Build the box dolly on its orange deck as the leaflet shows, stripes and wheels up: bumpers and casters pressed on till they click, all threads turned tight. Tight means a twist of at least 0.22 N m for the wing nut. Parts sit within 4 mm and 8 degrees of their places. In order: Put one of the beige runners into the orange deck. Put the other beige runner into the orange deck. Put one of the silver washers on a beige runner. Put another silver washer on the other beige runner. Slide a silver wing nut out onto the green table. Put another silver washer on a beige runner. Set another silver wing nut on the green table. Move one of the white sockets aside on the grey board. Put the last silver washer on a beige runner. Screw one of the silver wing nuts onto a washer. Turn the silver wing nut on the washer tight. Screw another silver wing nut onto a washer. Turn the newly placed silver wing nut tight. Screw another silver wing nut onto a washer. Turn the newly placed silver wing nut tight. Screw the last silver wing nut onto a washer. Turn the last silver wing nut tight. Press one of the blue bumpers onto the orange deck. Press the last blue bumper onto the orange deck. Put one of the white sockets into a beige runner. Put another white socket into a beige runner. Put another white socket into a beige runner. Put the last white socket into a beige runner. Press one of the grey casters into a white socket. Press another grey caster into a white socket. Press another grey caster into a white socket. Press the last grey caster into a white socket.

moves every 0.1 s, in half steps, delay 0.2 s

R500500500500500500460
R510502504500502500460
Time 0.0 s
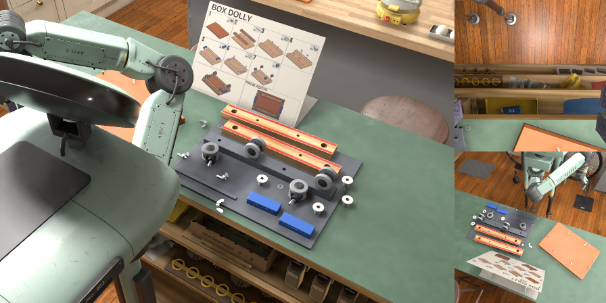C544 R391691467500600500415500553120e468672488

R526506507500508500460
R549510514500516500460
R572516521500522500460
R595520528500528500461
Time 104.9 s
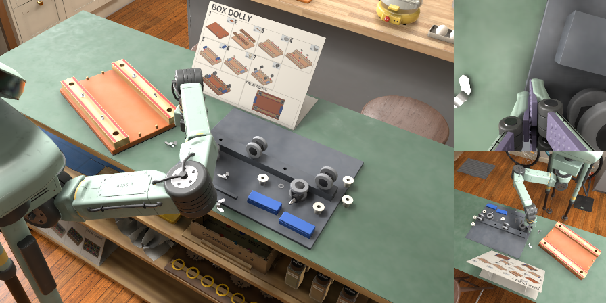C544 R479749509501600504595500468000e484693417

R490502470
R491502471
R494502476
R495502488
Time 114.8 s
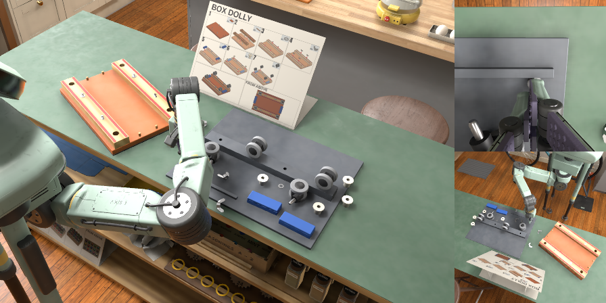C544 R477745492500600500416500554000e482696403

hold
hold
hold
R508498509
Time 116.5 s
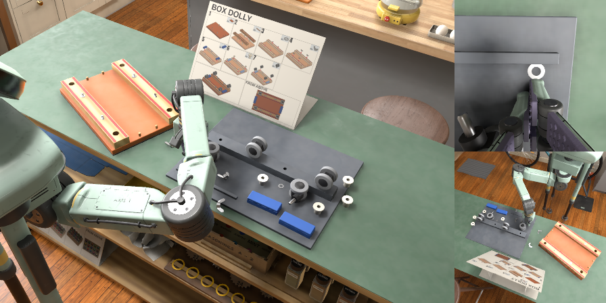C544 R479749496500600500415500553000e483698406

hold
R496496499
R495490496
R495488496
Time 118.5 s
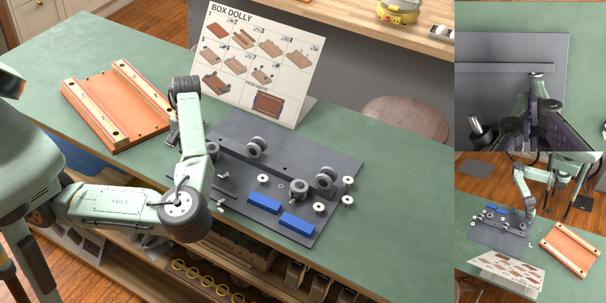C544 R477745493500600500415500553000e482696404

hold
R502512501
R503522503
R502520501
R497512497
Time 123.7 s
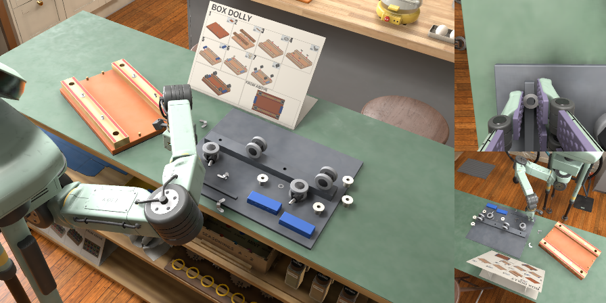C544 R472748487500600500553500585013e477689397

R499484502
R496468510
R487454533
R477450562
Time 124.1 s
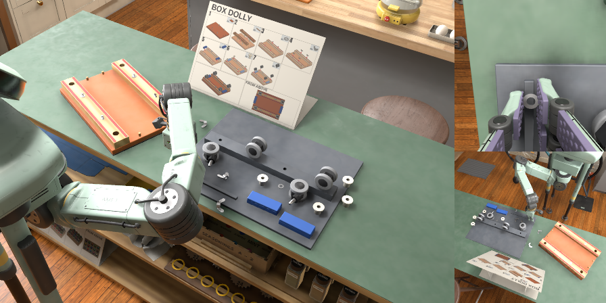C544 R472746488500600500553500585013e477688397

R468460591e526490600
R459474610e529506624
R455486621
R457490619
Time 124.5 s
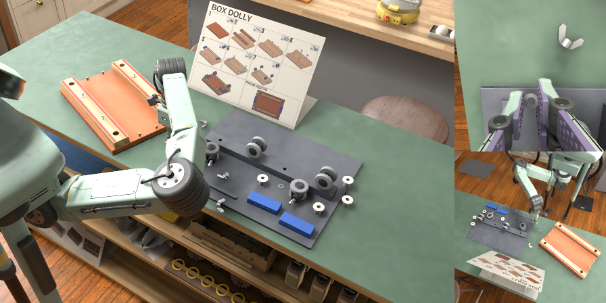C544 R467736503500600500553501585013e480684411

R455488621
R455488621
R457490619
R457490619
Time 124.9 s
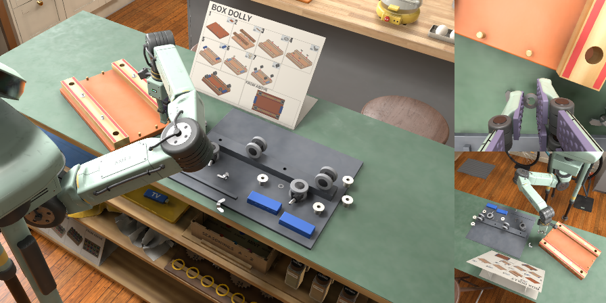C544 R457733529500600499553501585013e481682440

R459490610
R464490599
R475494574
R487498545
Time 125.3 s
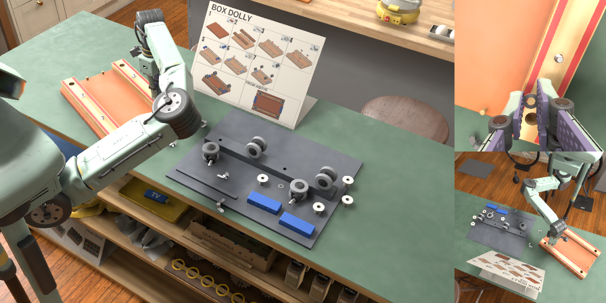C544 R448731554500600499553501585013e474681466

R494498522
hold
hold
hold
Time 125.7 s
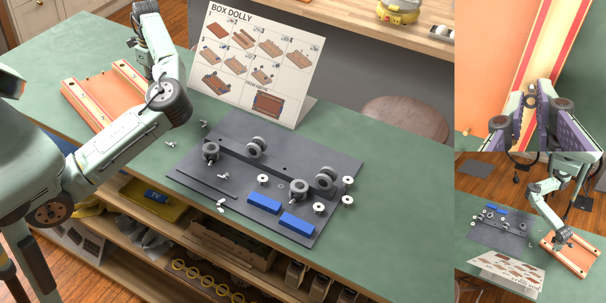C544 R445730563500600500553500585013e468682477

hold
hold
R503512500
R503524500
R503530500
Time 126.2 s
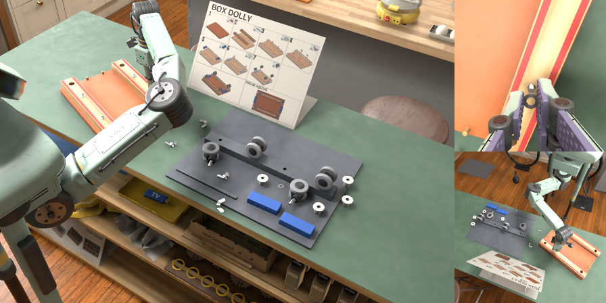C544 R445730563500600500553500585013e468682476

R500526500
R500516500
R500510500
R500508500
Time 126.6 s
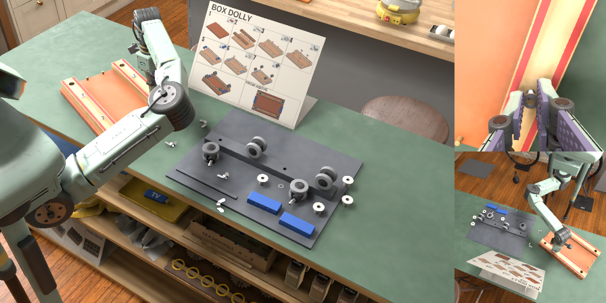C544 R446736563500600500553500585013e470684476

R500510500
R500508500
hold
hold
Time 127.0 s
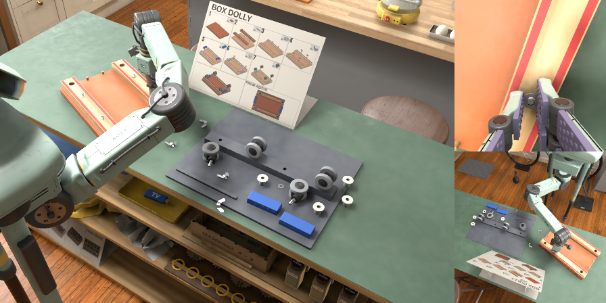C544 R446738563500600500553500585013e470685476

hold
R500502500
R500504500500500500511
R500504500
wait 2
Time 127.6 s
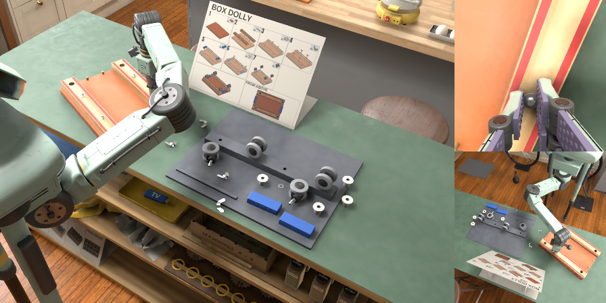C544 R446739563500600500553500585013e470685476

hold
hold
R501486498500502500500
R502470494500506500500
R511460478500524500500
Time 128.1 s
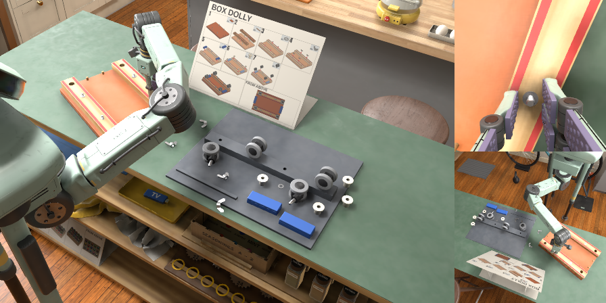C544 R446739563500600500553500585024e470685476

R522460460500546500500
R532474440500570500500e527492442
R539490425500586500500e535498427
R544502419499594502500e539510420
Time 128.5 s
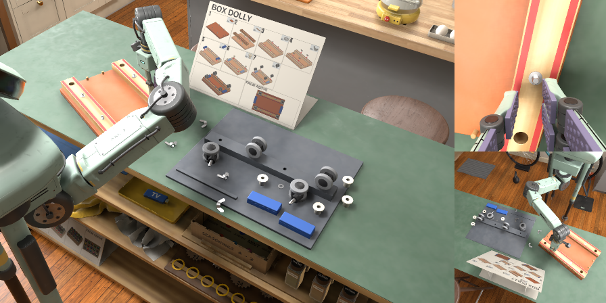C544 R448731558500600500568500573024e471681471

R544504416499596502500e533506414
R545508415499596502500e524500412
R544508416499596502500e521508415
R544506416499598502500e516504413
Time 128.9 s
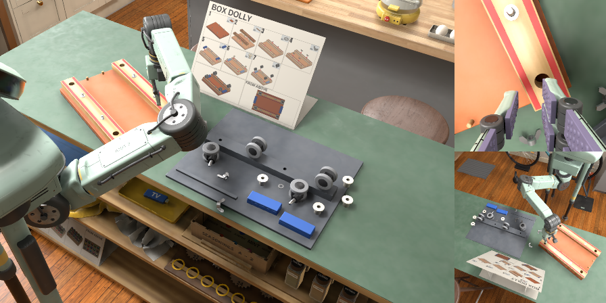C544 R455730543500600500597500523024e479682454

R543508418497596500500e507496413
R541506417497596500500e507510416
R543506418499594502500e501508413
R545508415499596502500e490492409
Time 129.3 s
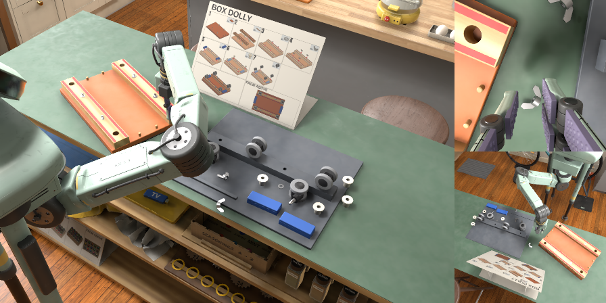C544 R466732522500600500583500445024e482682434

R544506416499596502500e490506414
R543506418498596499500e489512419
R544508416497598500500
R544508416499598502500e469490417
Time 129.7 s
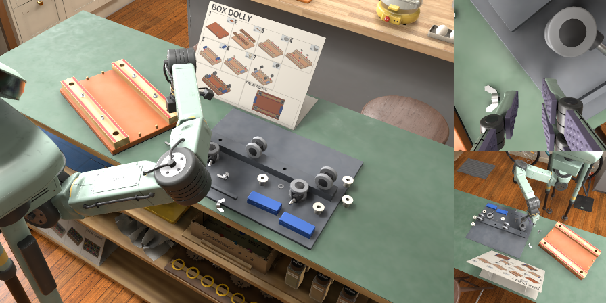C544 R475733504500600501527501404024e481683415

R543506415500598500500e474512421
R543506418498594499500e473510428
R544508416497596500500e463494430
R543506418499596502500
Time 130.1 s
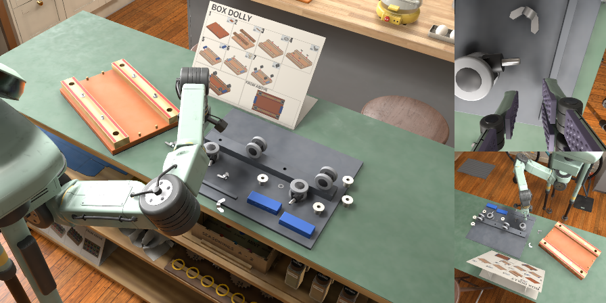C544 R484735486500600501456500410024e475684397

R543506418500596500500
R542510422500588500500e460494449
R537514431499578502500e476520455
R524518455499554502500e488524471
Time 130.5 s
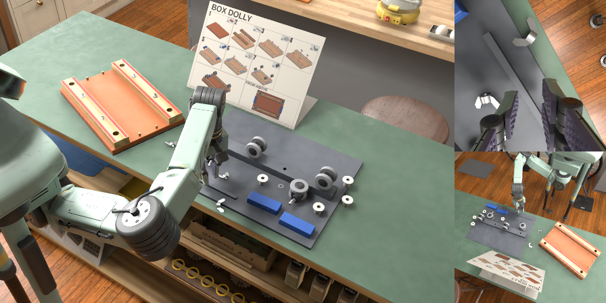C544 R493737468500600500408500462024e466681382

R512518474498532499500e492510485
R505512488498514499500
hold
hold
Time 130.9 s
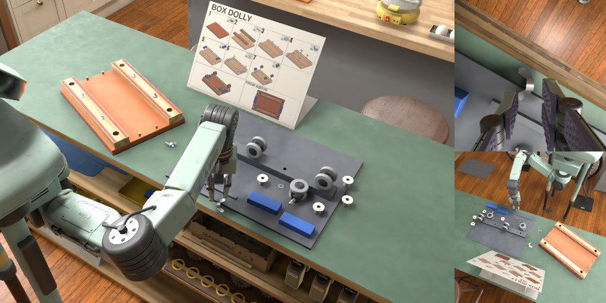C544 R499740457500600500400500504024e462685375

hold
R498516499
R500532497
R500538497
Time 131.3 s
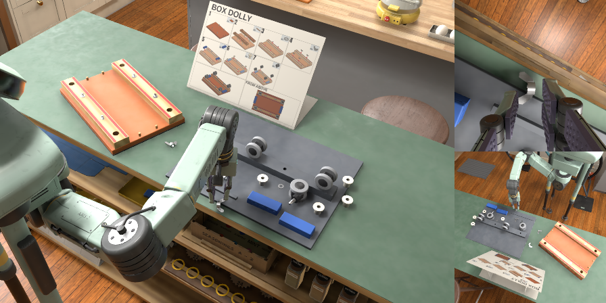C544 R499741457500600500400500506024e462685375

R498534499
R498520499
hold
R500500500
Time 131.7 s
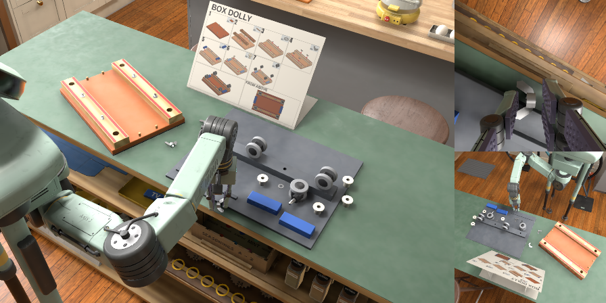C544 R499748456500600500400500505024e462687374

R500500500500500500476
hold
hold
hold
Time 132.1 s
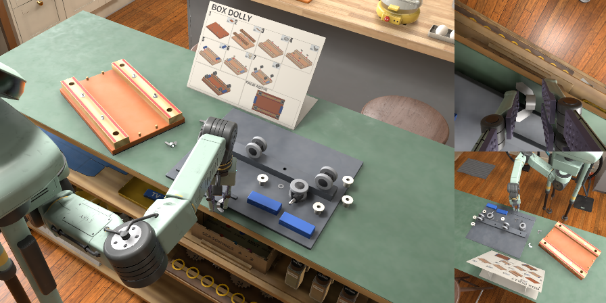C544 R499749456500600500400500505020e462688374

hold
hold
hold
hold
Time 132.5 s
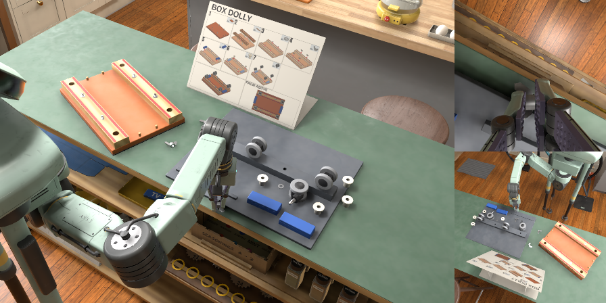C544 R499749456500600500400500505009e462688374

hold
hold
R499486502
R496468505500494500500
R484448515500478500500
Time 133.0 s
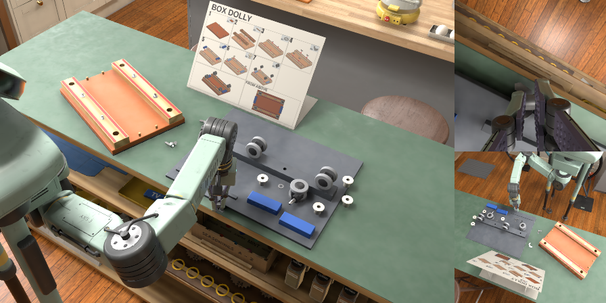C544 R499749456500600500400500505009e462688374

R468438530500460500500
R449446549500436500500e520492528
R433462564500416500500e534506540
R429480568500408500500e540512548
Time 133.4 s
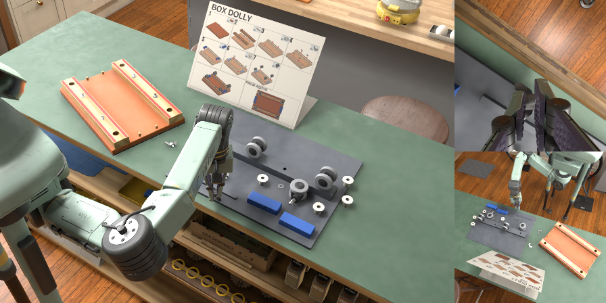C544 R495739460500600500401500490009e462684376

R425490573499404502500e546516559
R428494570499408502500
R427496571502406501500
R425498570502406501500
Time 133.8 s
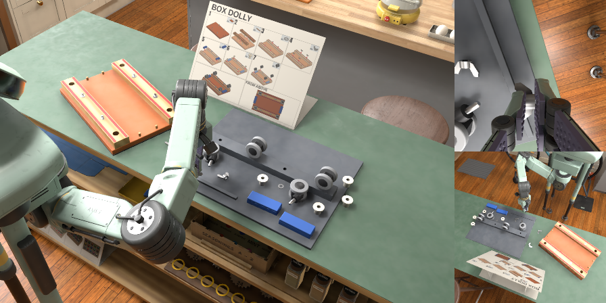C544 R481733474500600499429500430009e470686386

R428502567500408500500
R429506568502408501500e537524591
R432514565502412501500e534532591
R447530552502432501500e523528574
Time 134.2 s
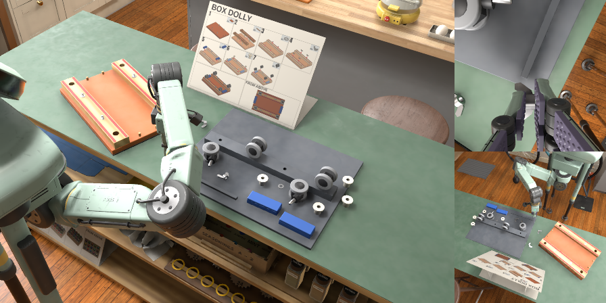C544 R465732489501600499491499400008e479688403

R465544533500456500500e516526546
R483554517502476501500
R495556506
R500544500
